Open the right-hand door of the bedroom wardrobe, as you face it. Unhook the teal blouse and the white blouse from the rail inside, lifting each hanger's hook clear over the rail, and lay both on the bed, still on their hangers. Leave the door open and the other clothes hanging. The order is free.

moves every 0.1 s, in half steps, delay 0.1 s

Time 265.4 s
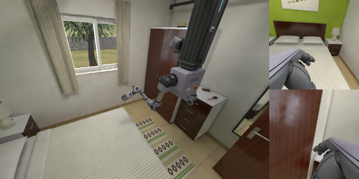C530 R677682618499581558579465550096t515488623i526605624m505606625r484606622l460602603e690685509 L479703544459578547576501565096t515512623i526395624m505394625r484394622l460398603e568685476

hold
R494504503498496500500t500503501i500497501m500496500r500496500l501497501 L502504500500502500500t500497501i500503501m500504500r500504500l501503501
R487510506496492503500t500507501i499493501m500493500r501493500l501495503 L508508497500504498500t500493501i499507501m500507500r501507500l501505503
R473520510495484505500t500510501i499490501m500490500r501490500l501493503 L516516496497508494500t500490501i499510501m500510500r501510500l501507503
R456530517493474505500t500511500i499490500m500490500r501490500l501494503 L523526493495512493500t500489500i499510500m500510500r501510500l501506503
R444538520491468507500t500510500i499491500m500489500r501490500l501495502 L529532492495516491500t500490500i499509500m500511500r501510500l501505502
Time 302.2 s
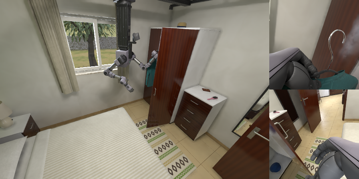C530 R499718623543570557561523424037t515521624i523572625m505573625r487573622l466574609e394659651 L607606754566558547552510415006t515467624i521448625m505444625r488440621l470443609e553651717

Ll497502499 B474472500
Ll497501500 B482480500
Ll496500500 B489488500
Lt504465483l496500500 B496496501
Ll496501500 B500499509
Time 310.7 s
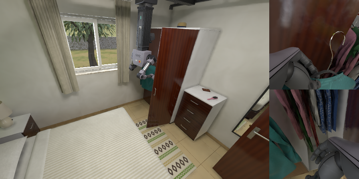C530 R614718707476570567597523510037t515521624i523572625m505573625r487573622l466574609e530659630 L597666816558559444431500428005t514467624i521448625m505444625r488441621l470442609e492681784

B511499509
hold
hold
hold
hold
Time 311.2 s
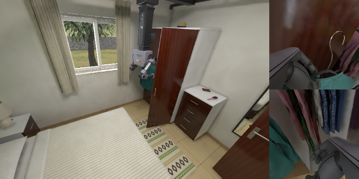C530 R617718711475570566597523512037t515521624i523572625m505573625r487573622l466574609e538659633 L598666819560559445432500426005t514467624i521448625m505444625r488441620l470443609e495681786

hold
R511496508500500498500t500499500i500501500m500501500r500501500
R527490520499500496500 Lt505465483m500509496l499501500
R552480537497500492500
R570470548497500490500
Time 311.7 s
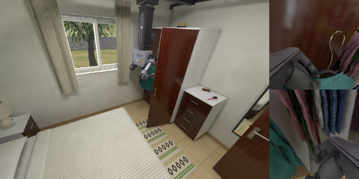C530 R620717713476571566597521512038t515520624i523573625m505573625r487574622l466574609e539661635 L598666819560559445432500426005t515467624i521448625m505444625r488441620l470443609e495681786

R583462554496500488500
R587456552494502487500
R586448550494504487500
R584442548496506488500
R581438543496508488500
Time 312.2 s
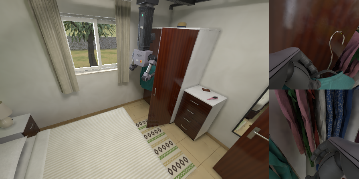C530 R642706726485576563599512510038t515520624i523573625m505573625r487574622l466574609e553676649 L598666819560559445432500426005t515467624i521448625m505444625r488441620l470443609e495681786

R581434539496510488500
R576430533498512488500
R573424530498514488500
R571418526499516490500
R566414523501516490500
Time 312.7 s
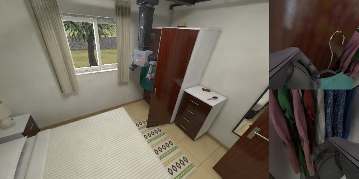C530 R662688735499578562600502500038t515520624i523573625m505573625r487574622l466574609e572685666 L598666819560559445432500426005t515467624i521448625m505444625r488441620l470443609e495681786

R563408517501518490500
R559406514503520492500
R554404512503522493500
R550402507505522493500
R543398502507522493500
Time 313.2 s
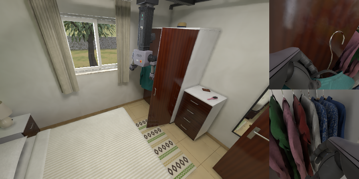C530 R678664739515576563598495482038t515520624i523573625m505573625r487574622l466574609e591686684 L598666819560559445432500426005t515467624i521448625m505444625r488441620l470443609e495681786

R538398496507522495500
R533394493510524497500
R527396492512524496500
R527398492514526498500
R530408496514524500500
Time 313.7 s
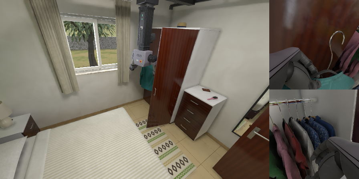C530 R687637737531570564592494462038t515520624i523573625m505573625r487574622l466574609e610679703 L598666819560559445432500426005t515467624i521448625m505444625r488441620l470443609e495681786

R548424511512524502500
R567442527511524504500
R582458538511526504500
R591462541511526504500
R595462541508526503500
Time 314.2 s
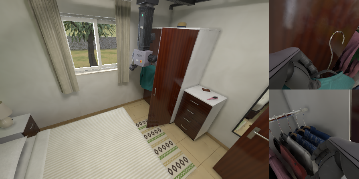C530 R703621743543564563582502442038t515520624i523573625m505573625r487574622l466574609e627665715 L598666819560559445432500426005t515467624i521448625m505444625r488441620l470443609e495681786

R597460538508526503500
R596460534510528502500
R595456528510530501500
R592454523510528499500
R586454518510526499500
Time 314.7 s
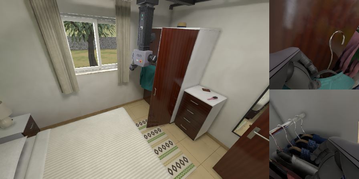C530 R728610751556561556565510425038t515520624i523573625m505573625r487574622l466574609e641647723 L598666819560559445432500426005t515467624i521448625m505444625r488441620l470443609e495681786

R567464512508522499500
R541476506504514499500
R521492503502508500500
hold
hold
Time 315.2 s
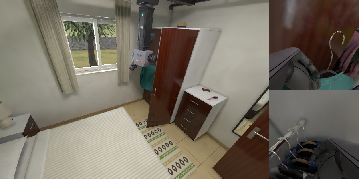C530 R741603753564558550554513417038t515520624i523573625m505573625r487574622l466574609e647633726 L598666819560559445432500426005t515467624i521448625m505444625r488441620l470443609e495681786

R498500500
R500500500
R509506507
R522514515
R540522526
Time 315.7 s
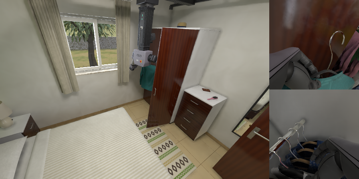C530 R742604754564558551554513417038t515520624i523573625m505573625r487574622l466574609e648633726 L598666819560559445432500426005t515467624i521448625m505444625r488441620l470443609e495681786

R556530534 Lt506465483l500501500
R560536540
R560538540
R549536533
R538532523
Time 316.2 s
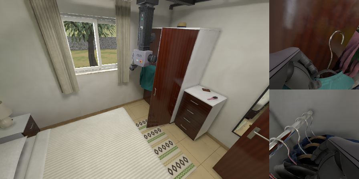C530 R756612762564558550554513417038t515520624i523573625m505573625r487574622l466574609e650625727 L598666819560559445432500426005t516467624i521448625m505445625r488442620l470444609e495681786

R527528516
R520524513
R516520510
R509514505
R504506501
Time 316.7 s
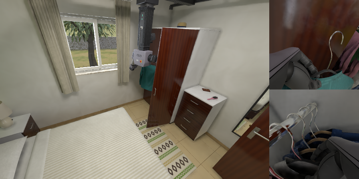C530 R762619766564558550554513417038t515520624i523573625m505573625r487574622l466574609e651619728 L598666819560559445432500426005t516467624i521448625m505445625r488442620l470444609e495681786

hold
hold
Rt500501500m500498500r500498500l500498500 Lt504466483l500501500
Rt500505500i500496500m500495500r500495500l501495500
Rm500495500l501495500
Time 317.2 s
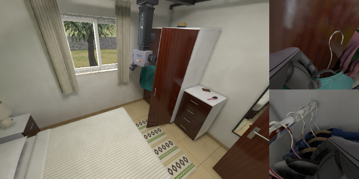C530 R762619766564558551554513417037t515521624i523573625m505572625r487573622l467573609e652619727 L598666819560559445432500426005t516467624i521448625m505445625r488442620l470444609e495681786

Rt500504500i500496500m500495500r500495500l501495500
Rt500503500i500496500m500495500r500495500l501495500
Rt500503500i500496500m500495500r500495500l501495500
Rt500503500i500496500m500495500r500495500l501495500
Rt500504500i500496500m500495500r500495500l501496500
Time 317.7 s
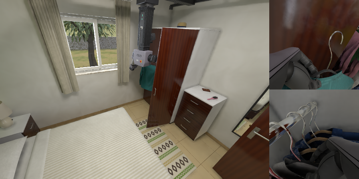C530 R762619766564558551554513417023t515527624i522566625m505564625r488565622l468564609e652619727 L598666819560559445432500426005t516466624i521448625m505445625r488442620l470445609e495681786

Rt500504500i500496500m500495500r500495500l501495500
Rt500504500i500496500m500495500r500495500l501495500
Rt500504500i500496500m500494500r500495500l501495500
Rt500504500i500496500m500494499r501494500l501495500
Rt500499500i500496500m500499499r500499500l501495500
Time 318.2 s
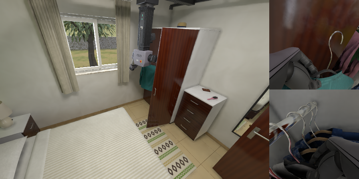C530 R762619766564558551554513417013t515531625i522560625m505557626r488558622l470557609e652619727 L598666819560559445432500426005t516466624i521448625m505445625r488442620l470445609e495681786

Ri500496500l501496500
Ri500496500l500500499 Lt503466484r500503499l500502500
Ri500496500m500501500
Ri500495500l500501500
Rt500508498i500498499m500499500r500498499l500501500
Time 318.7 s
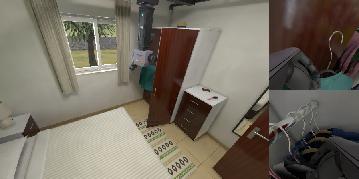C530 R762619766564558551554513417012t515529625i521554625m505557625r488558622l470555609e652619727 L598666819560559445432500426005t516466624i521448625m505445625r488442620l470445609e495681786

Rt501518495i500494497m500496499r500497499 Ll500503499
Rt501521494i499493496m500495498l500499500
Rt502522492i499490495m500495497r500497499l500499500
R500494500t502524491i499488495m500493497r500495498
R498484500t503527488i499486493m500493496l500497499
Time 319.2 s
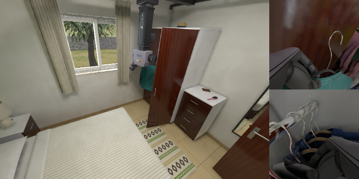C530 R762619766564558551554513417007t516533624i521554625m505556625r488557622l470556609e652619727 L598666819560559445432500426005t516467624i521448625m505445625r488442620l470446609e495681786

R498472498t503529487i499484493m500492496
R495462497t503532485i499482491m500491495r500495498
R491460493t504535483i498481490m500490495r500495498l500499500
R487462492
R478468489l500499500
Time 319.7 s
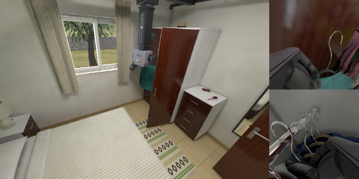C530 R761612765564558550554513417006t516534624i521554625m505555624r488556621l470555609e652617728 L598666819560559445432500426005t516467624i521448625m505445625r488442620l471446609e495681786

R469470484l500498499
R458478476
R447484467
R436492463t503534483l499500500
R429494460
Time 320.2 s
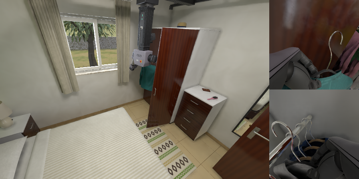C530 R750606759564558551554513417005t516534624i521554625m505555624r488556621l470555608e650625727 L598666819560559445432500426005t516467624i521448625m505445625r488442620l471446609e495681786

R420496453
R411500446
R407502443
R403502444
R403502444
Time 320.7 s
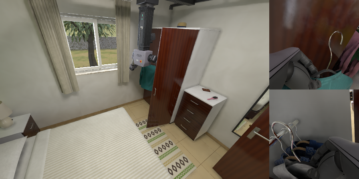C530 R728606746564558551554513417005t516535624i521554625m505555624r488556621l470555609e643641725 L598666819560559445432500426005t516467624i521448625m505445625r488442620l471446609e495681786

R407502445
R422500453
R445500468
R471500482
R489500494500500500500 Lt502466484m500508497l500502499
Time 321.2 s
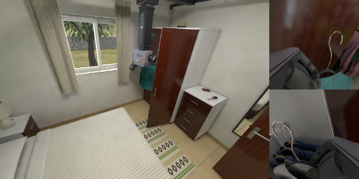C530 R709606735564558551554513417005t516535624i521554625m505555624r488556621l470555609e636650724 L598666819560559445432500426005t516467624i521448625m505445625r488442620l471446609e495681786

hold
hold
B497501500
Ll499501500 B490502500
B480504500
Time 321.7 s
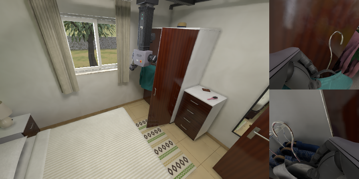C530 R708606735564558551554513417005t516535624i521554625m505555624r488556621l470555609e635651724 L597666819560559445432500426005t515467624i521448625m505445625r488442620l470446609e494681786

B469506500
B459509500
B450511500
B443512500
Ll500502499 B436514500
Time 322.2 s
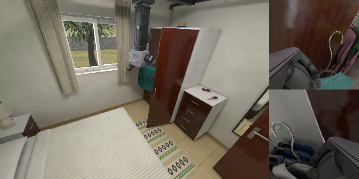C530 R691606725564558551554513417005t516535624i521554625m505555624r488556621l470555609e620651716 L581666809560559445432500426005t515467624i521448625m505445625r488442620l470445609e480681777

B433515500
B431515500
B431515500
B432514500
Rt502533484r500495498l500499500 B435514500
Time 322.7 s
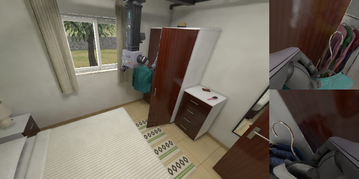C530 R660606707564558551554513417005t516535624i521554625m505555624r488556621l470555609e590651699 L549666792560559445432500426005t515467624i521448625m505445625r488442620l470446608e449681760

B439513500
B445512500
B454510500
B463508500
B473506500
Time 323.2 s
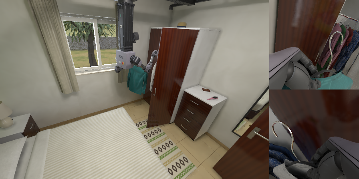C530 R634606693564558551554513417005t516534624i521554625m505555624r488556621l470555609e563651684 L524666777560559445432500426005t515467624i521448625m505445625r488442620l470446608e422681745

B484503500
B493501501
Lt503467484m500508496r500502499l499501500 B496498506
B492494514
Ll499502499 B485489523
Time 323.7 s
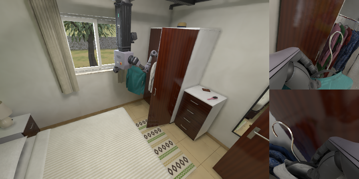C530 R629606691563558551555513417005t516534624i521554625m505555624r488556621l470555609e556651680 L517666774560559446433500426005t515467624i521448625m505445625r488442620l470445609e415681740

Rl500498499 B478485532
B473481541
Ll499501500 B468477550
Rl499500500 B464473557
B459469563
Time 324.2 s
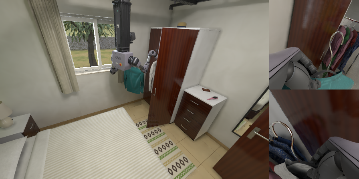C530 R621606698556558559565513426005t516534624i521554625m505555624r488556621l470554608e551651678 L499666766567559455444500417005t515467624i521448625m505445625r488441620l470445608e403681721

B456466569
Lr500502500l499502499 B453463576
B451462579
B449460582
Lr500503499l499501500 B447458585
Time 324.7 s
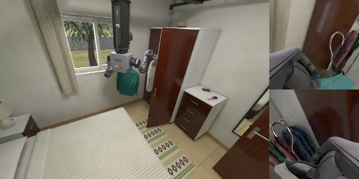C530 R604606709539558572582513445005t516534624i521554625m505555624r488556621l470555608e542651671 L469666743577559473467500406005t515466624i521448625m505444625r488441621l470444608e388681676

B446457587
B446457588
Li499518491l499503499 B447458586
B448459583
B449460581
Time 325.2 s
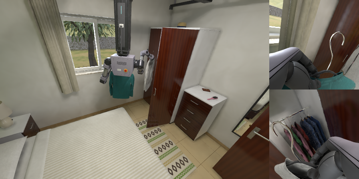C530 R580606715515558580595513472005t516534624i521554625m505555624r488556621l470555608e533651661 L441666706581559498497500400005t515466624i521448625m505444625r488441621l470444609e385681618

B451461580
Lt503467485l499501500 B453464576
B456467570
B459469564
Lr500503499l500502499 B465473556
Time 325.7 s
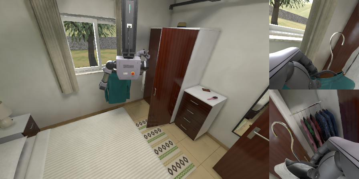C530 R559606715493558581599513499005t516534624i521554625m505555624r488556621l470555608e528651649 L428666668579559520524500403005t515466624i521448625m505444625r488441621l470443609e397681568

B470477548
B474481541
B479486532
B485490524
B491494515
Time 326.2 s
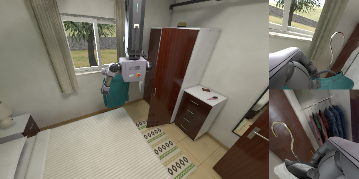C530 R548606712481558579598513514005t516534624i521554625m505555624r488556621l470555608e527651642 L425666646575559532539500408005t515466624i521448625m505444625r488441620l470444608e412681540

hold
B499500504
B500502508
B499503516
B498505523
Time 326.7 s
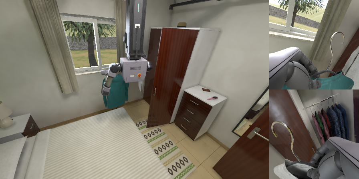C530 R543606713478558578597513518005t516534624i521554625m505555624r488556621l470555608e525651641 L423666643574559534542500409005t515466624i521448625m505444625r488441620l470444608e414681535

B497507530
B497508535
B497509541
B496510547
B495511554
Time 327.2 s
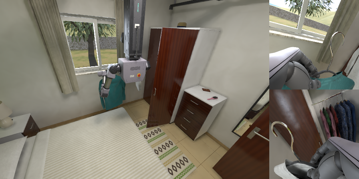C530 R520606714469558575595513529005t516534624i521554625m505555624r488556621l470555608e512651641 L409666630569558543553500415005t515466624i521448625m505444625r488441620l470444608e413681523

B495513558
Rt501532485i498481491l500501500 B495514562
B495515567
B494515571
B494516576
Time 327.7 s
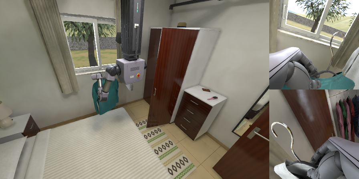C530 R478606709453558567586513549006t515534624i521554625m505555624r488556621l470556608e487651636 L388666603558559557570500428005t515466624i521448625m505444625r488441620l470444608e415681500

B493517580
B493518582
B493518584
B493519587
B493519588
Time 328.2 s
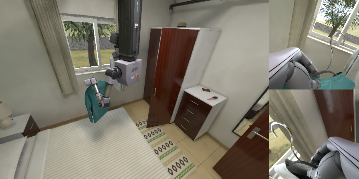C530 R425606689436558550568513572006t515534624i521554625m505555624r488556621l470556608e456651622 L370666561539559571588500452005t515466624i521448625m505444625r488441621l470444608e425681471

Lt504467485m500509496r500503499l500501500 B492519588
B492519589
B492519589
B492519590
B492519590
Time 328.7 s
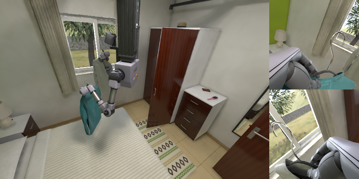C530 R377606650423558528542513590006t515534624i521554625m505555624r488556621l470556608e428651597 L365666512515559580598500482005t515466624i521448625m505444625r488440621l470443608e446681444

B493519588
B493519587
B493518584
B493517580
B494517578
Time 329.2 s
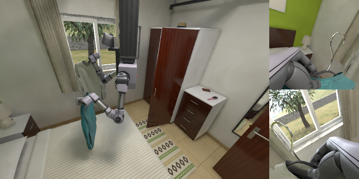C530 R345606600419558503513513598006t515534624i521554625m505555624r488556621l470556608e409651564 L375666464490559580599500513005t515466624i521448625m505444625r488440621l470443608e473681425

B494517575
B494516571
B494514567
B495513562
B496512557
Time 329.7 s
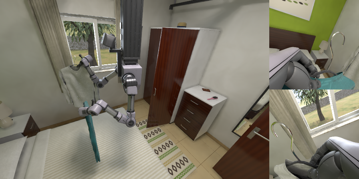C530 R331606553421558482487513598006t515534624i521554625m505555624r488556621l470556608e401651534 L395666429470559575593500537005t515466624i521448625m505444625r488440621l470443608e500681416

B496511552
B496510545
B497509540
B498508533
B498506528
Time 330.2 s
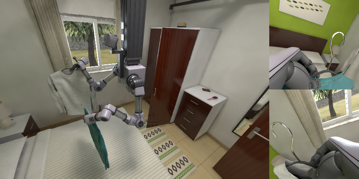C530 R328606521425558469471513595005t515534624i521554625m505555624r488556621l470556609e401651512 L412666410457559569585500552005t515466624i521448625m505444625r488441621l470443608e519681414

B498505521
B499503515
B500502508
hold
hold
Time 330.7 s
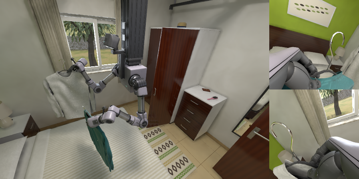C530 R328606509427558464465513593005t515534624i521554625m505555624r488556621l470556609e402651504 L418666403453559566582500557005t515466624i521448625m505444625r488441621l470443608e526681414

hold
R496500499500496500500 L495496495
R491500495500490502500 L490492487498500502500
R484500490503482504500 L482486476497502505500t505468485r500503499l501502499
R480502485503476504500 L475480465497502507500
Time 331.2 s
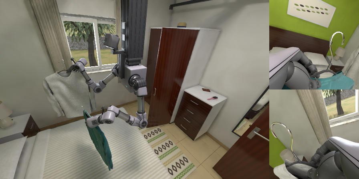C530 R327606509428558461461513591005t515534624i521554625m505555624r488556621l470556609e401651505 L417665402453559566582501557005t515466624i521448625m505444625r488441620l470444608e525681413

R473504480505468503500 L465474457497502508500
R469504478505462505500 L460472451495500509500
R466506477505460505500 L458470448493500509500
R466504477505460505500 L460470449493502509500
R464506477505460505500 L460470447495502509500
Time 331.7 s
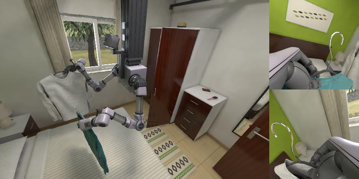C530 R320608503441558444435507576006t515534624i521554625m505555624r488556621l470556609e399653514 L408659390450558564583509556005t516466624i521448625m505445625r488441620l470445608e518677403

R464504477505460505500 L460472449495502509500
R464506477503460506500 L460472449493502509500
R466506475503460508500 L460470449493502509500
R468508474503460510500 L460470449495500509500
R467512470504460512500 L458470448496500511500
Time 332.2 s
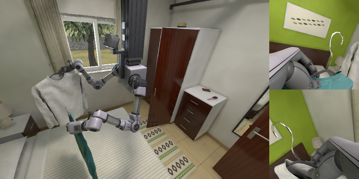C530 R312610496460558429413501549006t515534624i521554625m505555624r488556621l470556609e394653527 L397652377447557563583518553005t516466624i521448625m505445625r488442620l470445608e507671395

R469516470500462514500 L460472449496502511500t503468485l501500500
R469520468498464516500 L460470447493502509500
R471524466499464518500 L460470447493500509500t503467484m500510494r500503499l499497501
R470522464499464520500 L458470448493500509500
R470522464497464521500 L460472449495502509500
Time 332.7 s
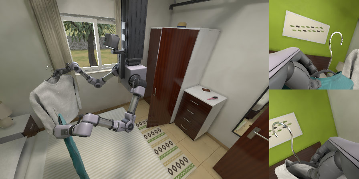C530 R305615487478555419403488519006t515534624i521554625m505555624r488556621l470556609e393653537 L387644364443556561582528551005t516466624i521448625m505445625r488442620l470443608e494664389

R468522464497464521500 L460470449495502509500
R470522464497466521500 L460470449493500509500
R470522464499466520500 L460470447494500511500
R468522462499464520500t503532485i498480490m500489494 L460470447494502511500
R468522462499464520500 L460470447493502509500
